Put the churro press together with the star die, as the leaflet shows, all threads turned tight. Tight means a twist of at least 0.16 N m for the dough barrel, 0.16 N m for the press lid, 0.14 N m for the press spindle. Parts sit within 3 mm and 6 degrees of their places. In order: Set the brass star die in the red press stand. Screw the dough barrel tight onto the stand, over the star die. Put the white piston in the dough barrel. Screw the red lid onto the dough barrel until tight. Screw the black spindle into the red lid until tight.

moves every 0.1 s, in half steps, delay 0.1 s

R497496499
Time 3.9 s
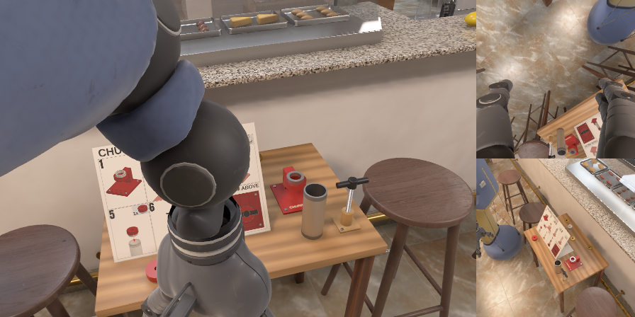C535 R493603305501600500413501550152t500408677i515590678m485590678e450492207

B500499503
B499498511
R497498499 B499496521
B498495532
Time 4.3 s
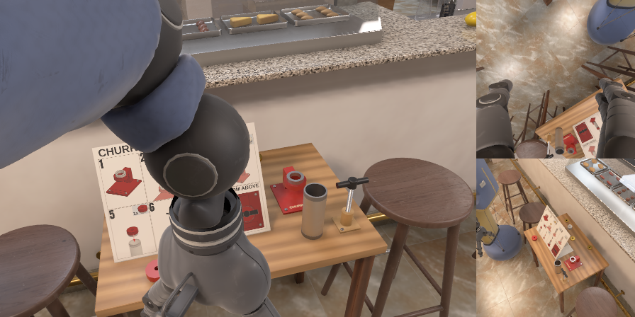C535 R493603309501600500412500548152t500408677i515590678m485590678e452492208

B498493542
B498491551
B497489559
B496488567
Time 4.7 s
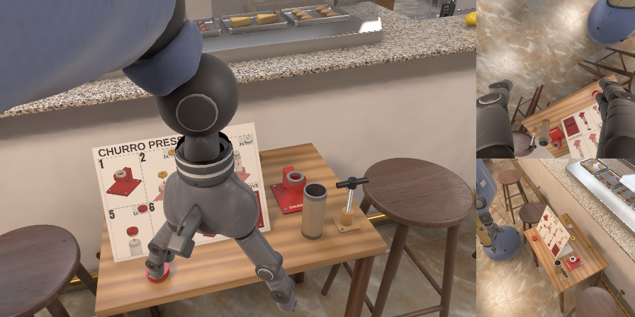C535 R490603333501600500406500535152t500408677i515590678m485590678e462492226

B497487573
B497486577
B496486579
B496486580
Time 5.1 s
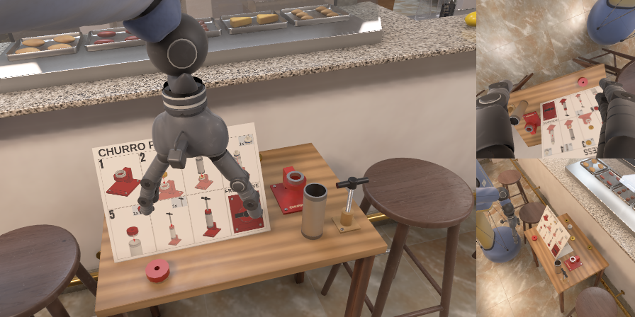C535 R479603371500600500401500514152t500408677i515590678m485590678e474492259

B497486580
B497486578
B497486575
B497487570
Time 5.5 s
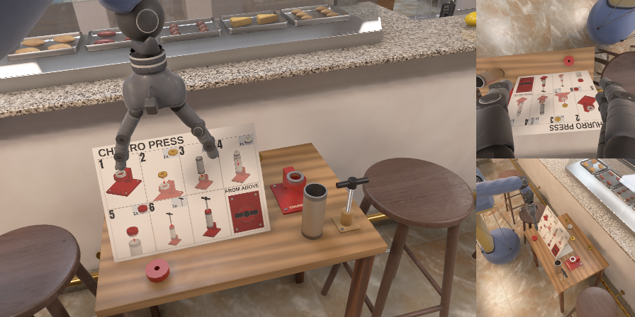C535 R458603409501600500400501490152t500408677i515590678m485590678e480492299

B497489564
B497490556
B497492548
B498493538
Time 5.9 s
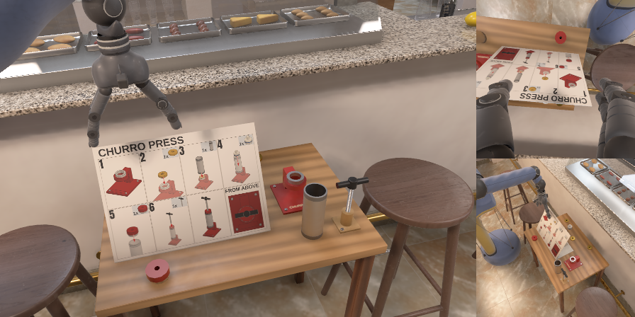C535 R436603433501600500404501472152t500408677i515590678m485590678e477492331

B499495528
B499497517
hold
hold
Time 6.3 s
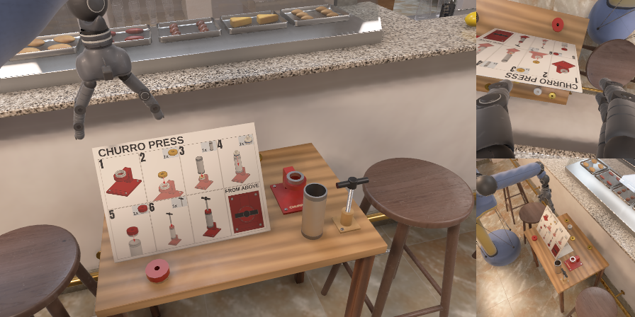C535 R426603442501600500406501465152t500408677i515590678m485590678e474492346

hold
hold
hold
E497500
